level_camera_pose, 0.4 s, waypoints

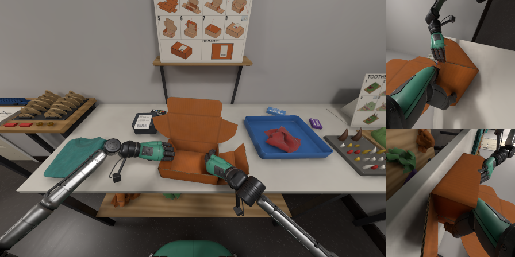R 103 495 322, 22 50 84, -97 7 22, 17, tips 15 31 124, 21 63 126, 3 62 125, -12 62 121, -28 60 109. L -122 497 340, 33 80 50, -94 24 24, 22, tips 16 -34 122, 21 -72 125, 4 -70 125, -13 -67 122, -28 -68 109. Base. Head 0 38. Camera 535, 0 69 73, 100 0 0
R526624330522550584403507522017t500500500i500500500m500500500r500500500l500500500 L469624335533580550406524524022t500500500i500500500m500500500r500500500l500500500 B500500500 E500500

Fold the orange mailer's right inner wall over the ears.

R527612330519579559402510518031t500494500i500505499m502506500r500507500l501510500 L468628335529581552405520522007t501492498i500511498m500505499r500502499l500501500 E500499
